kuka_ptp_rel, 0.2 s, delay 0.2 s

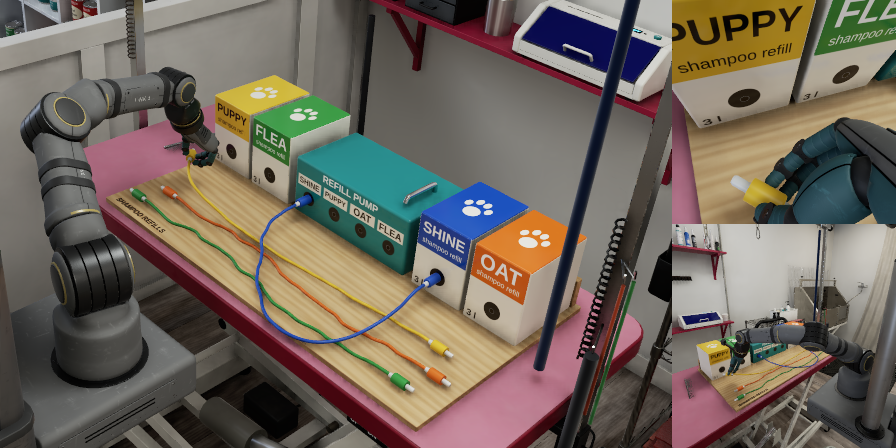R joints -76 57 -65 77 52 54 72, 521 345 919, 3 60 -80, 59 -66 -47, 12, tips 13 25 104, 18 50 105, 3 50 106. Torso joints 512. Base. Camera -536 -992 1889, 63 55 -55, 69 -72 7

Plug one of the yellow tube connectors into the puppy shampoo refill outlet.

PTP_REL {A1 1.78, A2 2.02, A3 -0.30, A4 -2.70, A5 0.98, A6 1.52, A7 8.17}
GRIP(0.0)
